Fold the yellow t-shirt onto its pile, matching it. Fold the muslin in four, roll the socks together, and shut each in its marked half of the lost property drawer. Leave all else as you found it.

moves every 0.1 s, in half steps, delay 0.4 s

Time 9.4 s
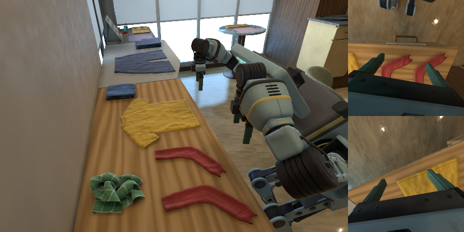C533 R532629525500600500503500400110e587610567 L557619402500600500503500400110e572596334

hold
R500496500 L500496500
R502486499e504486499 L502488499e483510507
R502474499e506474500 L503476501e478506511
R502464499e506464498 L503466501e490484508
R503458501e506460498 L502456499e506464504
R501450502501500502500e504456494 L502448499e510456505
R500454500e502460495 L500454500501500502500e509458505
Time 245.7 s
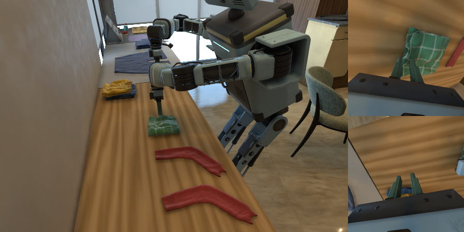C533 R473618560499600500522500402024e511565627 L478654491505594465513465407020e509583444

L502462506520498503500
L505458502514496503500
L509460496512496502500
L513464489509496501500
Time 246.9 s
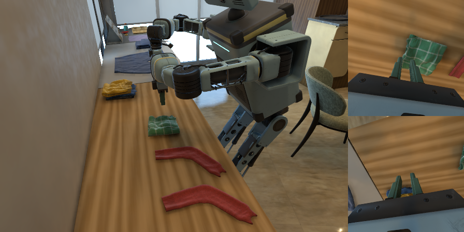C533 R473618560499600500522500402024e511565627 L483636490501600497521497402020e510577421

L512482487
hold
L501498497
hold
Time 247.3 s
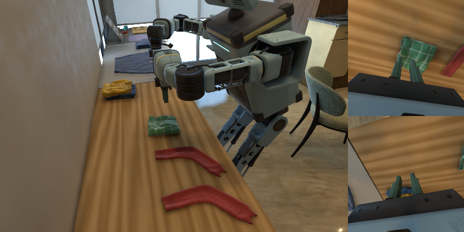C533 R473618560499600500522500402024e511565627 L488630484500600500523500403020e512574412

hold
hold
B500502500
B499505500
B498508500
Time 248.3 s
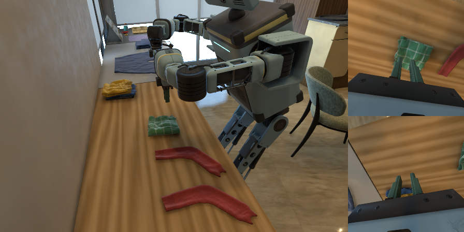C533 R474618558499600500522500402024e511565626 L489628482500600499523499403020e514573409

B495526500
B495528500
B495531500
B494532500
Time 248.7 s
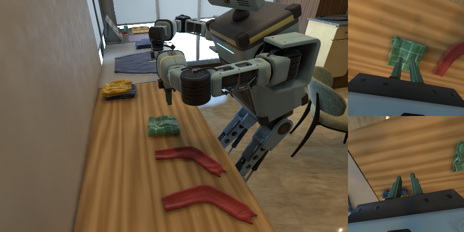C533 R477618550499600500522500402024e515565616 L493628473500600499523499403020e518573400

B494534500
B493536501
B493537501
B493538500
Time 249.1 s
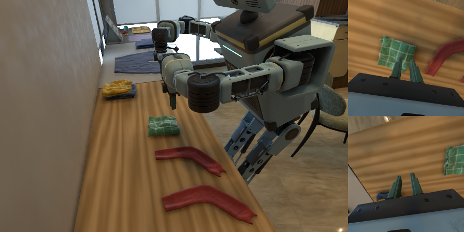C533 R482618539499600500522500402024e519565607 L497628463500600499523499403020e521573391

B493539500
B493539500
B493539500
B493539500
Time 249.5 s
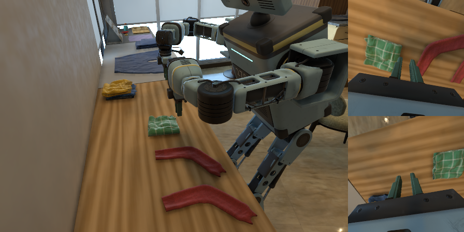C533 R489618523499600500522500403024e527565589 L504628447500600500523499403020e530573372

B493539500
B494538500
B494537500
B494535500
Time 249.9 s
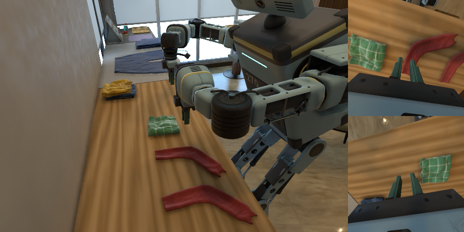C533 R496618507499600500522500403024e534565573 L511628431500600500523499403020e537573356

B494533500
B494532500
B494530500
B495527500
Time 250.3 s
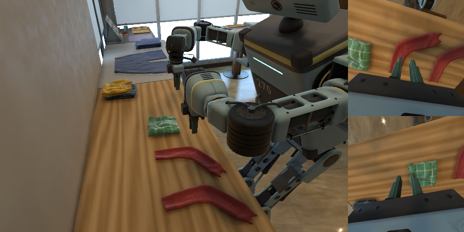C533 R502618492499600500522500403024e541565558 L518628415500600500523500403020e543573341

B496525500
B496522500
B496519500
B497516501
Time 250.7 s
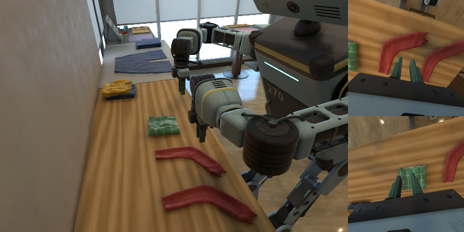C533 R507618480499600500522500403024e545565548 L523628404500600500523500403020e547573332

B498513501
B498510500
B499507499
hold
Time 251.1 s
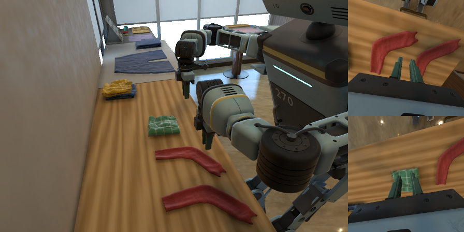C533 R512618470499600500522500403024e549565538 L527628394500600500523500403020e552573321

hold
hold
hold
hold
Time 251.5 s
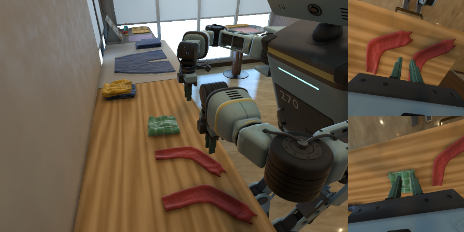C533 R513618467499600500522500403024e551565535 L529628390500600500523500403020e553573318

R499500496500500500506 L501500497500500500512
R493502483 L505500491500496500500
R488504464 L512500480500492500500
R479508442500498500500 L517502467500490500500
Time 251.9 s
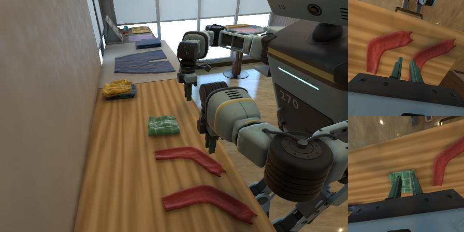C533 R513618467499600500522500403024e551565535 L529628391500600500523499403020e553573318

R475510424 L523502459500486500500
R472512417500498500500 L524504456500484500500
R472514418500498500500 L524504456500484500500
R474516418500496500500e448498428 L524504458500484500500
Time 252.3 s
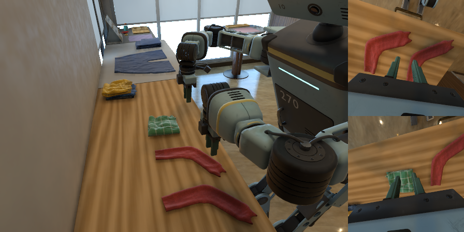C533 R512618463499600500522500403030e547565532 L530628389500600499526499403032e554573316

R476516417 L523506459500484500500
R478516416500498500500 L523506459500484500500
R480518417498498501500 L523508461500482500500
R485520418498496501500 L524508463500482500500
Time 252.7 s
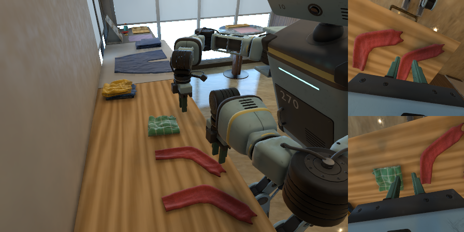C533 R505621444500600500524500403030e532566514 L536629378500600500538500407032e560574304

R489522418 L524510463500482500500
R493522417500498500500e478506421 L523510465500482500500
R495524416500498500500 L522512468500484500500
R498526417 L520514469500484500500
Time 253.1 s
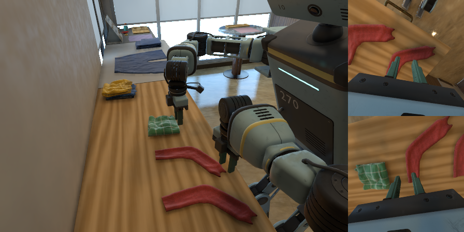C533 R501625426500600500526500404030e524568497 L541631370500600500550500413032e566575296

R501530420500498500500 L520520469499486498500
R500532418 L521524470500486500500
R500534418499498503500 L521526470500486500500
R501536420499498503500e505516421 L519530473500486500500
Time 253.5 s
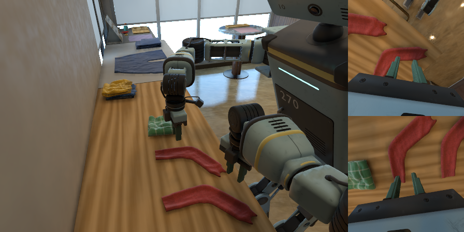C533 R500630407500600500528500404030e519570479 L546633362499600500560500420032e572577289

R500538423500498500500e510516417 L518534476500486500500
R501540425500498500500e515522419 L517536478500486500500
R502542428e519526424 L517538478500486500500
R503534441498498501500 L513530484500488500500
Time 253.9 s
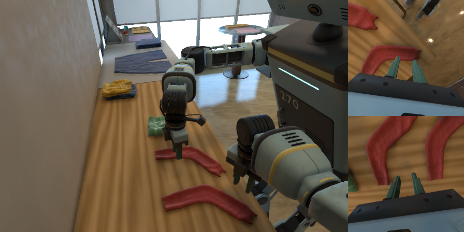C533 R500637389500600500529500404030e519575461 L550638356500600500569500427032e578580284

R503526458 L509522490500492500500
R498512479 L505512496500496500500
R498504494
L500500500
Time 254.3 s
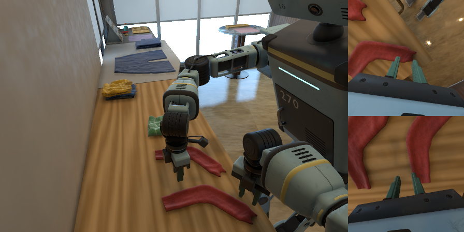C533 R500646373500600501530500405030e523580445 L554646351500600500576500435032e583583280

hold
hold
hold
R500506500 L500506500
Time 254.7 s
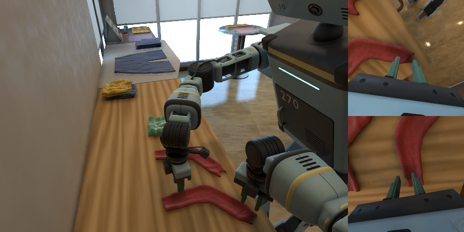C533 R500648369500600500531500405030e525581442 L555648350500600500578500437032e584584280

R500514500 L500514500
R500522500 L499524498
R500528500 L497530497e501508502
R501530502 L497532499e499508503
R501530502501498502500 L499530498500498500500
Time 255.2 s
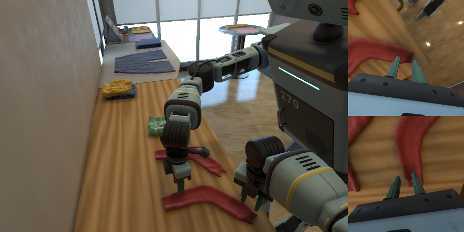C533 R500649369500600500531500405030e525582441 L555649350500600500578500437032e584585280

R500524500 L500524500
R500516500 L499518498
R500510500 L499510498
hold
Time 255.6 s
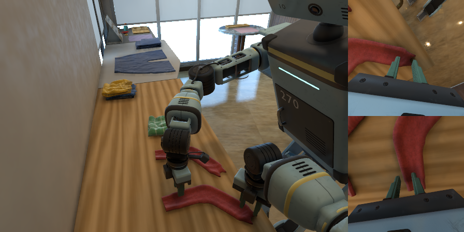C533 R500655369500600500531500405030e525584441 L555655350500600500578500437032e584586280

hold
hold
L500502500
R502502499
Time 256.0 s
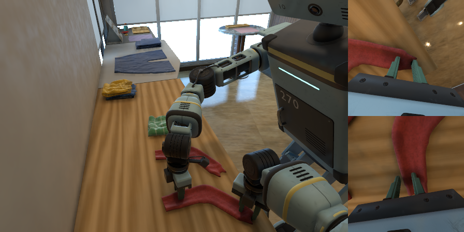C533 R500659370499600500532501405030e526587440 L555659349500600500578500438032e585588281

R500506500 L500504500
R500506500 L500506500
R500506500
R500506500 L500504500
L500506500
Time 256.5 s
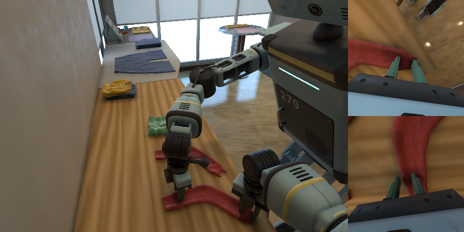C533 R500659369499600500532500405030e526587440 L555659349500600500578500438032e585589281

L500506500
hold
hold
hold
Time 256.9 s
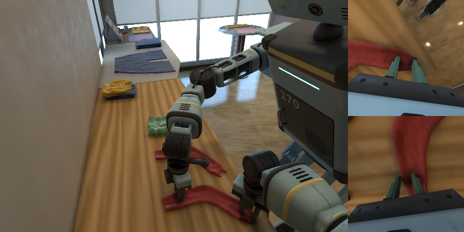C533 R500659369499600500532500405030e526587440 L555660349500600500578500438032e585589281

R500506500
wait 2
R500506500502500499493 L500504500499500498493
hold
R499504503500500500493 L502504499500500500493
hold
R499506503502500499494 L501504497499500498493
hold
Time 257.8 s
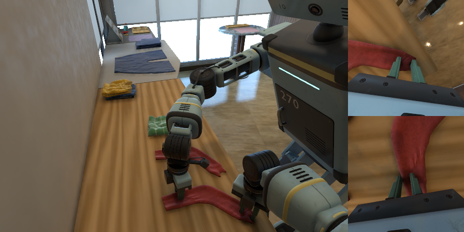C533 R500660369500600500532500405023e526587440 L555660350500600500578500438025e585589281

R499506503502500499497 L501504497499500498495
hold
R499506503501502502497 L502506499500500500497
hold
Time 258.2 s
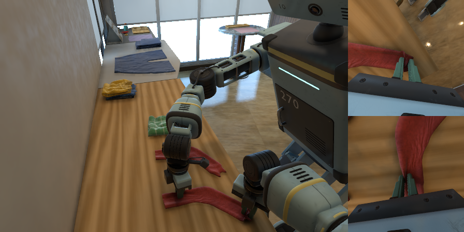C533 R500660369500600500532500405010e527587440 L555660350500600500578500438014e585589281

L501504497499500498500
hold
L502504499499500498497
R499504503502500499504
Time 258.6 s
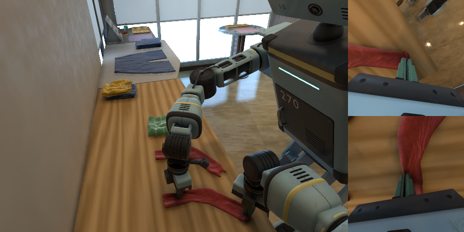C533 R500659369499600500531500405003e526587440 L554660350499600501578501438004e585589281

L502506499
R499506503 L501506497499500498504
L501504497
hold
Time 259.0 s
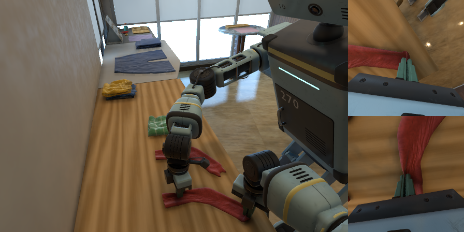C533 R500659369500600500531500405003e526587440 L554660350500600500578501438003e585589281

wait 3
L502506499
hold
hold
R499508503
hold
hold
R499498503 L501494497
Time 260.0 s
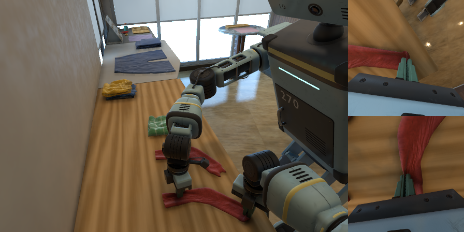C533 R500660369500600500531500405003e526587440 L554660350500600500578500438004e585589281

R501486502 L500482500
R501470502 L498466501
R503458501 L499456503
R503454501 L497452503
R500454504 L494452507500502500500
R497456514502502499500 L492456512
R495458521500504500500 L492460518499504498500
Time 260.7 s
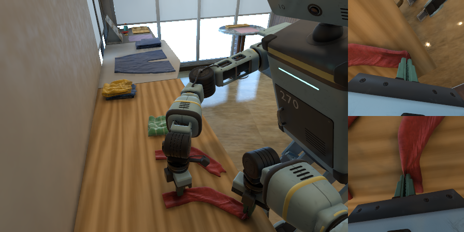C533 R500656369500600500531500405003e526586441 L554656350500600500578500438004e585587280

R495462530 L490462523
R493468533500502500500e488476535 L490466523500502500500
R494476528 L491476521500502500500
R497482520502502499500 L493484516500502500500
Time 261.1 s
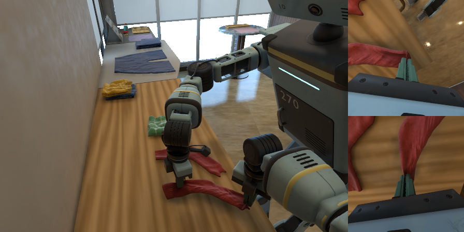C533 R501646371500600501531501405003e524581444 L553646351500600500578500437004e583583281

R500492511 L497492508
R499498503
hold
hold
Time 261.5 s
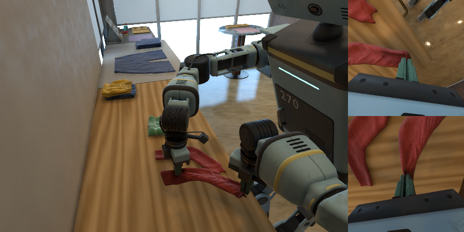C533 R499639378499600500529500404003e521576452 L551638356500600500576499435004e577580285

hold
hold
hold
R500502500
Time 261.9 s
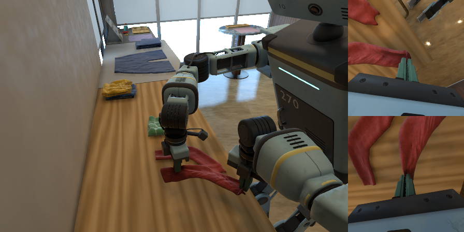C533 R499638378500600501528501404003e521576452 L551638357500600500576500435004e577579285

hold
hold
hold
hold
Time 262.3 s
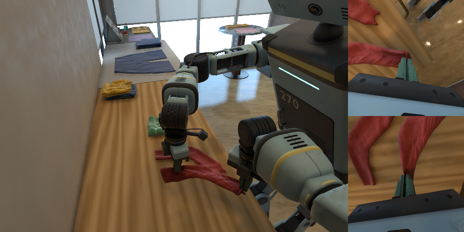C533 R499638378500600501528501404003e521576452 L551638357500600500576500435004e577579285

R497500514500502500500 L498500512500502500500
R494500528 L494500524
R492500544497504499500 L489500539500504500500
R490500556499506498500 L484502547500504500500e463498536
R487498561500506500500 L484502552500506500500
R487498559500506500500e497492557 L484502552501506502500
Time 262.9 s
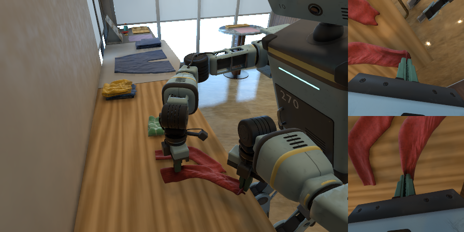C533 R499638380500600501528501404003e520576455 L551638358500600500575500434004e575580287

R488500558500506500500e499492556 L486502551501506502500
R489502560500508500500e500496556 L486504551500506500500
R490504562500508500500 L486508551500506500500
R489504560500506500500 L486512551502506499500
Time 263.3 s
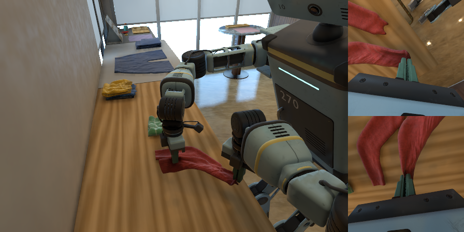C533 R497638391500600500525500403003e519576464 L548638367501600500573499432004e568580293

R490516556501506497500 L486520546502506499500
R491526553502506499500 L486526542501508502500
R493536548500506500500 L489534539501506502500
R493538543500506500500 L490538536500506500500
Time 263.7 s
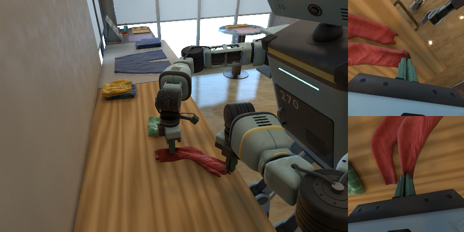C533 R494638404500600500519500402003e519575477 L544639378500600499570500429004e561581304

R493534533500504500500 L493534526
R495526521500504500500 L496526517500504500500
R500514511 L498514507
L499504503
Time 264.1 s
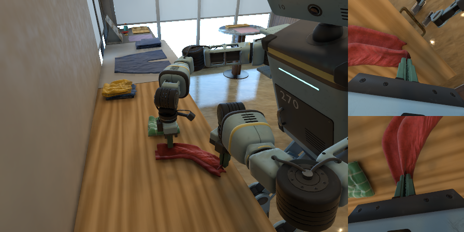C533 R492644416500600500514500401003e522579488 L541646388500600500566500425004e557586315

hold
hold
hold
R499504503496500500500 L500504500
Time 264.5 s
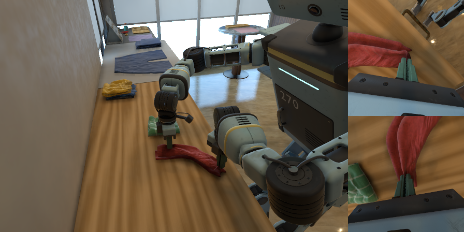C533 R491649420501600500512500401003e522581490 L540650392500600500564500424004e556588317

R498508505493500498500 L499508503
R497514510488500498500e507502523 L500512506
R496516512484500498500e511508528 L499514509
R496516512483500496500e514514531 L498516507
